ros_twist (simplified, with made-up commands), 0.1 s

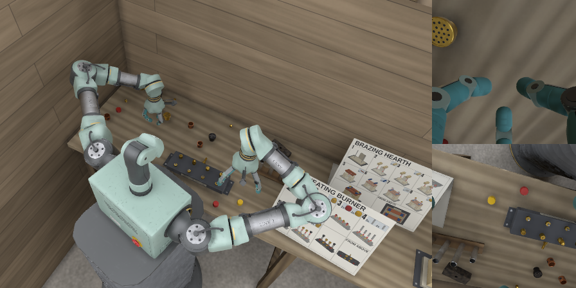R 343 -170 1159, 0 0 -100, 0 100 0, 142, tips 0 -82 147, 71 41 147, -71 41 147. L 437 378 946, 0 0 -100, -25 -97 0, 30, tips 0 23 147, 20 -11 147, -20 -11 146. Base. Camera -267 -413 2232, 50 31 -81, 63 -77 10

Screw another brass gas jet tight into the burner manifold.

right_twist: {linear: {x: -0.001, y: 0.004, z: 0.000}, angular: {x: 0.00, y: 0.00, z: 0.00}}
right_gripper: {position: 0.142}
right_thumb: {thumb_x: 0.000, thumb_y: 0.000, thumb_z: 0.000}
right_index: {index_x: 0.000, index_y: 0.000, index_z: 0.000}
right_middle: {middle_x: 0.000, middle_y: 0.000, middle_z: 0.000}
left_twist: {linear: {x: 0.028, y: 0.226, z: -0.013}, angular: {x: -0.01, y: 0.00, z: 1.24}}
left_gripper: {position: 0.030}
left_thumb: {thumb_x: 0.000, thumb_y: 0.000, thumb_z: 0.000}
left_index: {index_x: 0.000, index_y: 0.000, index_z: 0.000}
left_middle: {middle_x: 0.000, middle_y: 0.000, middle_z: 0.000}
cmd_vel: {linear: {x: 0.000, y: 0.000}, angular: {z: 0.00}}
